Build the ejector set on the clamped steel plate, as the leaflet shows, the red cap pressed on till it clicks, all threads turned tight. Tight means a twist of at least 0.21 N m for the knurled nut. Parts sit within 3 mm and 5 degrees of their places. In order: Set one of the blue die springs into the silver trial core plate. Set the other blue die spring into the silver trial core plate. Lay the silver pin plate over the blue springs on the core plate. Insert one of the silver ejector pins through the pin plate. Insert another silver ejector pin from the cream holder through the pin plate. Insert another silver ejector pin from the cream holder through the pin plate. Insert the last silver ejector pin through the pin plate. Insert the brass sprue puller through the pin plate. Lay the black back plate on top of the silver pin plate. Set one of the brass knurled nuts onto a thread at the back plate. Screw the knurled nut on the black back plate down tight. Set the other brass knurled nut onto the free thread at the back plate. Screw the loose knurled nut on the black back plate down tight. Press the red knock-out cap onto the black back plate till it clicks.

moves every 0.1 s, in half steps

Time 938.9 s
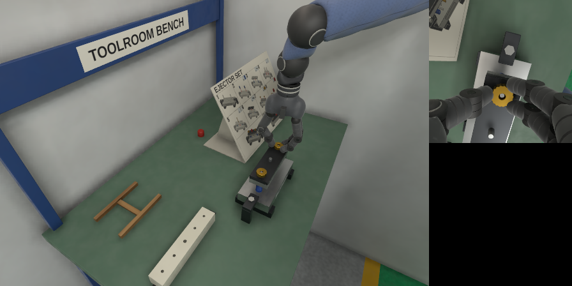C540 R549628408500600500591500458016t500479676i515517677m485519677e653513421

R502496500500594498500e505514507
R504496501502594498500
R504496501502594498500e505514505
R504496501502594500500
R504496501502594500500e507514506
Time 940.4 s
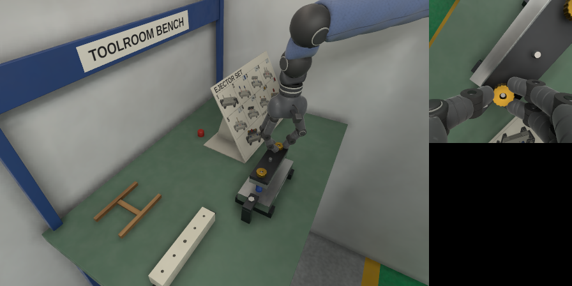C540 R550628408499600499400499501016t500480675i515518677m485519677e655522424

R501496496502594498500e497510503
R501496496500594498500
R501496496500590498500e498504502
R500496498500574500500e497482493
R500496498500554500500e499464487
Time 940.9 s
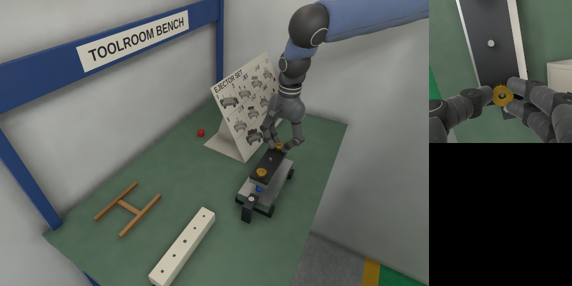C540 R550628407500600500434500575016t500479676i515517677m485518677e655522424

R503496497500528498500
hold
R502496498500500500500
hold
Rt500517493i500487495m500488495
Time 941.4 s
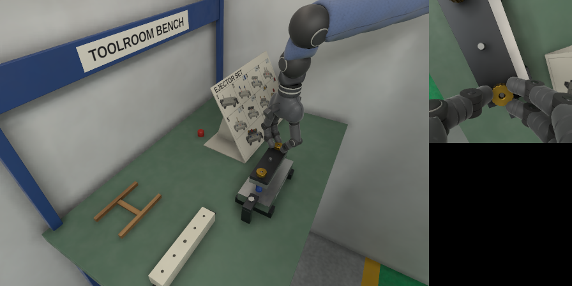C540 R550628407500600500444500583016t500479676i515517678m485518677e654518423

hold
Rt500510496i500492497m500492497
R503494497t500502500i500499500m500499500
R503494497500490500500t500499500i500501500m500501500
R503492497500470500500t500498500i500502500m500502500
R504492499500448500500t500497500i500503500m500503500e501492496
R502494498500426500500t500494500i500507500m500506500e501490496
